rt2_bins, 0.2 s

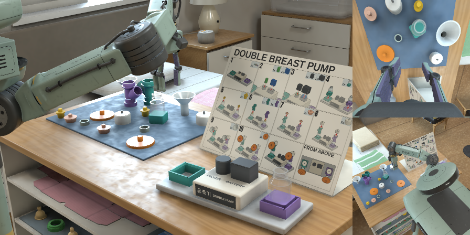R 717 -38 162, 0 0 -100, 100 -9 0, 52. Base. Camera -326 -1173 634, 64 68 -35, 71 -70 -5

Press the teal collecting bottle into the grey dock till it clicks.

0 140 164 126 128 128 128 144 128 128 128
